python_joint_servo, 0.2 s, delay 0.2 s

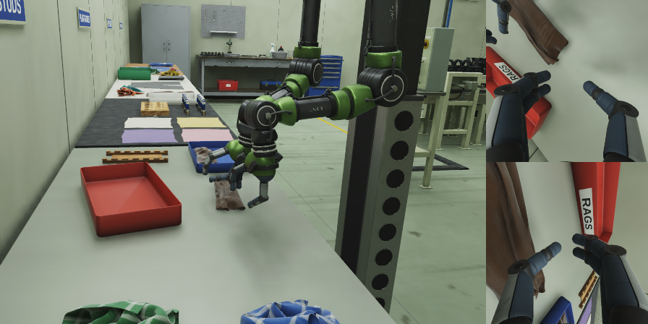R joints -42 -7 85 -9 -68 46, 448 -15 890, 79 -2 -61, 61 -2 79, 16, tips 0 -17 145, 12 17 147, -12 16 146. L joints 5 -14 99 -7 -90 -62, 385 197 901, 26 -45 -86, -48 71 -52, 50, tips 0 34 145, 12 -33 147, -12 -33 147. Torso joints 830. Base. Camera 637 1257 1316, -22 -93 -29, -98 21 4
right.servo_j([-0.729, -0.129, 1.476, -0.154, -1.194, 0.808])
right.gripper.move(0.016)
right.move_thumb(0.000, -0.017, 0.145)
right.move_index(0.012, 0.017, 0.147)
right.move_middle(-0.012, 0.016, 0.146)
left.servo_j([0.091, -0.250, 1.723, -0.123, -1.570, -1.081])
left.gripper.move(0.050)
left.move_thumb(0.000, 0.034, 0.145)
left.move_index(0.012, -0.033, 0.147)
left.move_middle(-0.012, -0.033, 0.147)
torso.move(0.830)
base.move(0.000, 0.000, 0.000)

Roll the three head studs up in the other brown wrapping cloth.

right.servo_j([-0.801, -0.122, 1.398, -0.240, -1.081, 0.896])
right.gripper.move(0.017)
right.move_thumb(0.000, -0.018, 0.145)
right.move_index(0.012, 0.017, 0.146)
left.servo_j([0.159, -0.229, 1.660, -0.102, -1.459, -1.468])
